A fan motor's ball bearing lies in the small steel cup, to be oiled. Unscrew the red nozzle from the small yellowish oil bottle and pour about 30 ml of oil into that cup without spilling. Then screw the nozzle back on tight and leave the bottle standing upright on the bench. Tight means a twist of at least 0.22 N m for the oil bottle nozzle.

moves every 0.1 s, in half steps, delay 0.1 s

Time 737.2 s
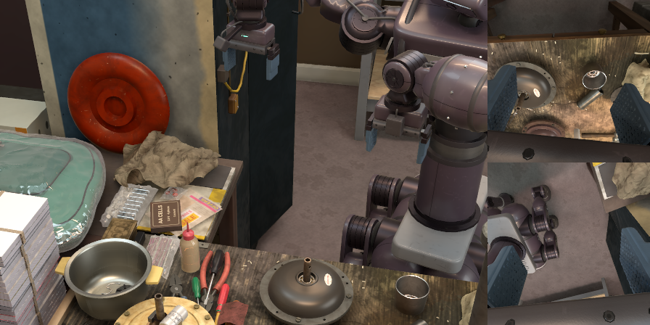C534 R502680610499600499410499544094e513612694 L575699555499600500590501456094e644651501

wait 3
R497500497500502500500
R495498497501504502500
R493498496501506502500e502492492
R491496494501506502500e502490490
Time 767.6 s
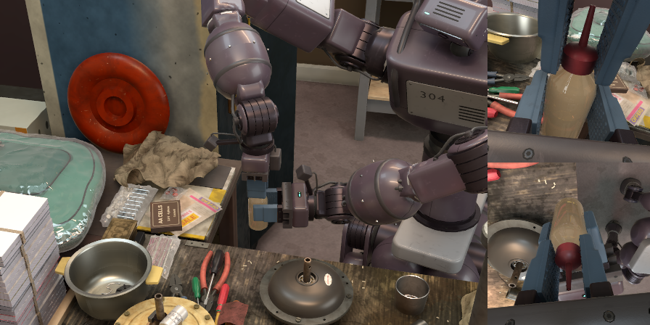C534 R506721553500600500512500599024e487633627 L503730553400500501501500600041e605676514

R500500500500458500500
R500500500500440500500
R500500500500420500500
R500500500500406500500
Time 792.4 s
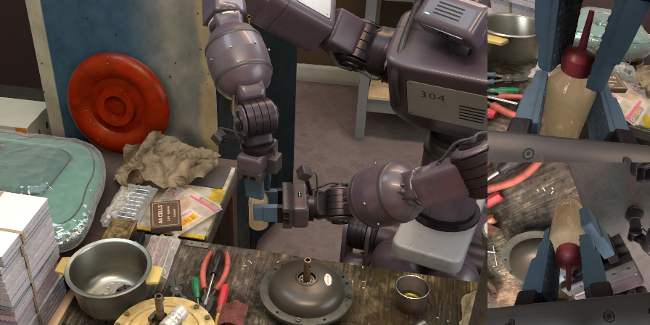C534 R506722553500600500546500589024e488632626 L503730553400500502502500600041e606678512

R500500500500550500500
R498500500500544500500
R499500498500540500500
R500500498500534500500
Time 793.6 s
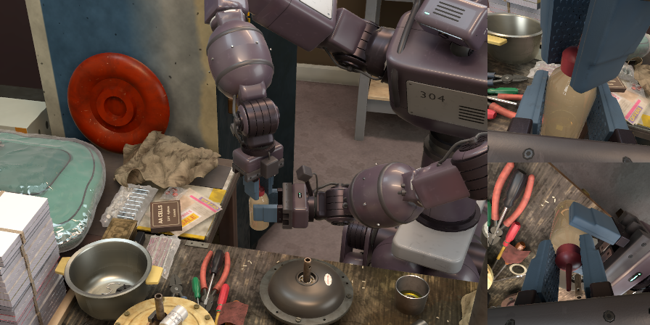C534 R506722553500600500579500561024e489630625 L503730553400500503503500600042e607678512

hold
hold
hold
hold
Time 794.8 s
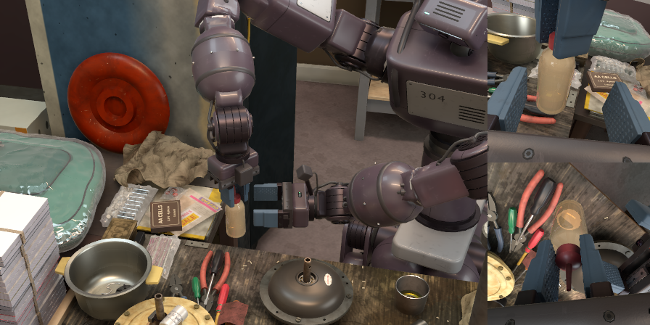C534 R491724549500600500580500560024e488633624 L503730553400500501501500600076e606678512

R407526478
R410534479
R428544483
R453556489
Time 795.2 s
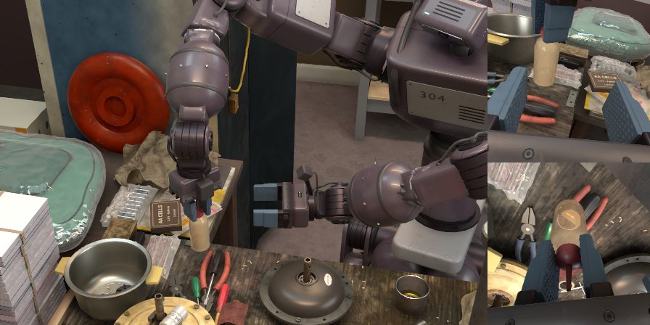C534 R472731544500600500580500560024e486639618 L503730553400500501501500600076e606678512

R477556493
R492544498
R500530500
R502520500
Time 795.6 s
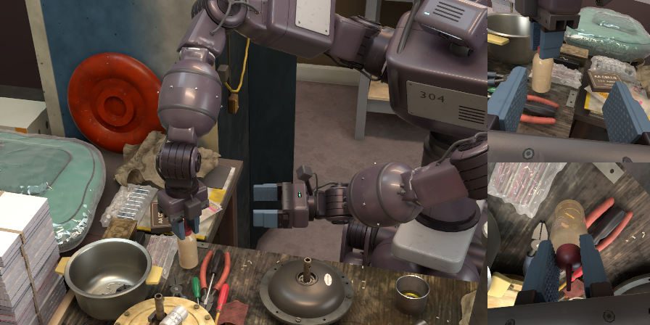C534 R468741543500600500580500560024e486645612 L503730553400500501501500600076e606678512

R502514500500500500522 L500500500
R500506500
hold
hold
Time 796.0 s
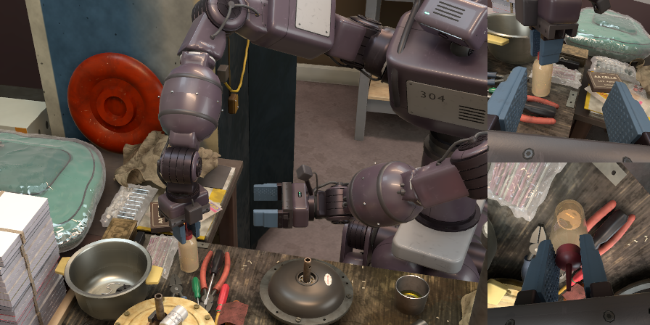C534 R468743543500600500580500560024e486646611 L503730553400500501501500600076e606678512

hold
hold
hold
hold
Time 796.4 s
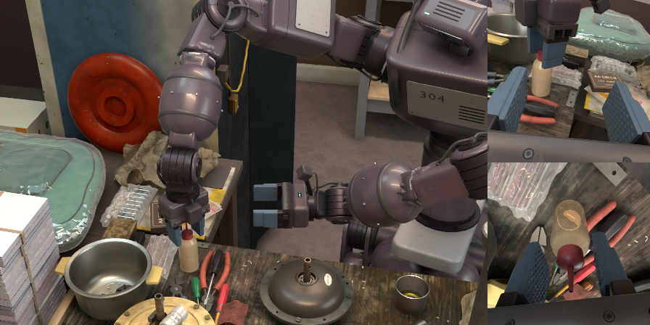C534 R468744543500600500580500560046e486646611 L503730553400500501501500600076e606678512

hold
hold
R500492500
R500482500
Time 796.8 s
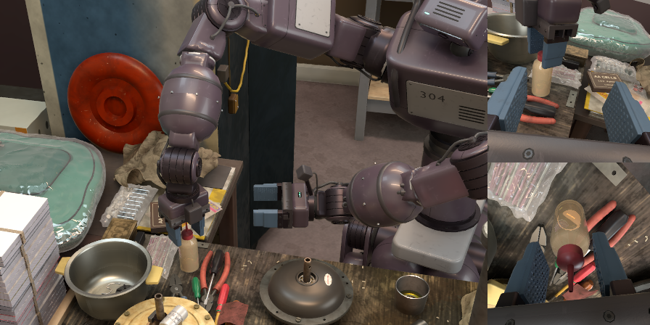C534 R468743543500600500580500560046e486646611 L503730553400500501501500600076e606678512

R500468500
R502456500
R507440506
R512434511
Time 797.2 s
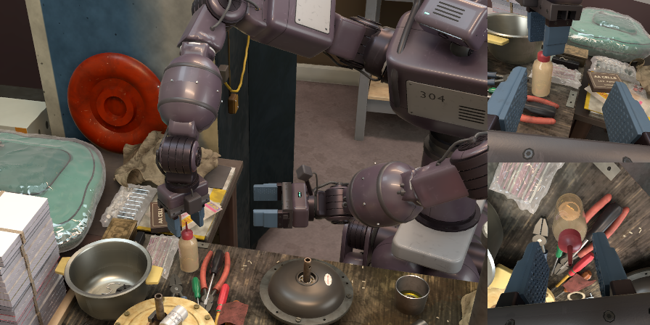C534 R468736543500600500580500560046e486643614 L503730553400500501501500600076e606678512

R516440518
R520454519e494488544
R515470516e495494532
R510482511
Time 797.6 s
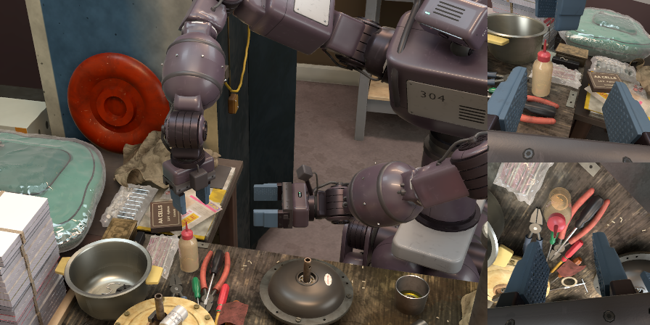C534 R472724547500600500580500560046e485638622 L503730553400500501501500600076e606678512

hold
hold
hold
hold
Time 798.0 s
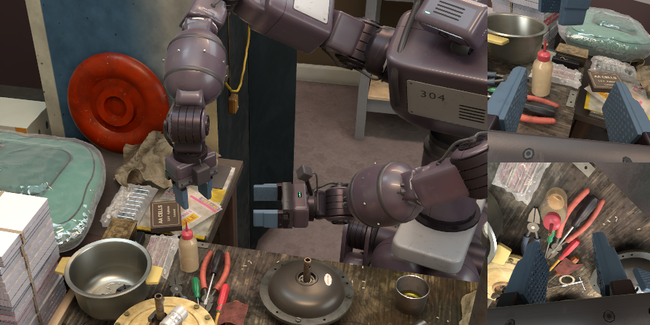C534 R472722548500600500580500560046e485637625 L503730553400500501501500600076e606678513

hold
hold
hold
hold
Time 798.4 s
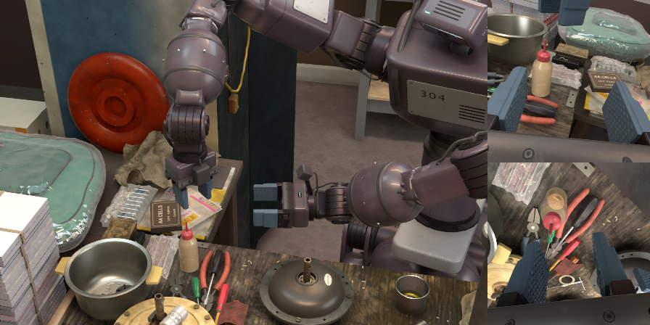C534 R472722548500600500580500560046e485637625 L503730553400500501501500600076e606678513

hold
hold
hold
hold
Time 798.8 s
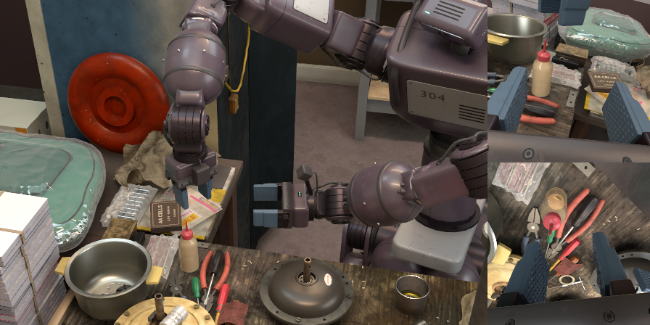C534 R472722548500600500580500560046e485637625 L503730553400500501501500600076e606678513

hold
hold
hold
hold
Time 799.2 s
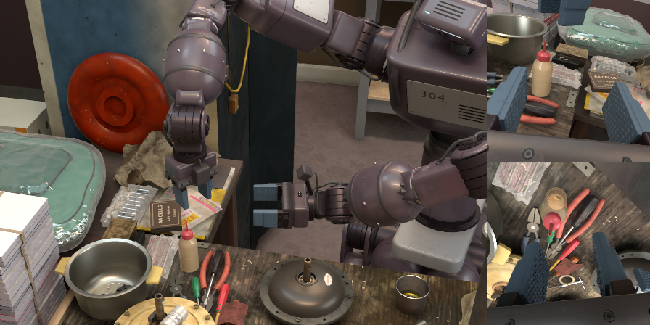C534 R472722548500600500580500560046e485638625 L503730553400500501501500600076e606678513

done
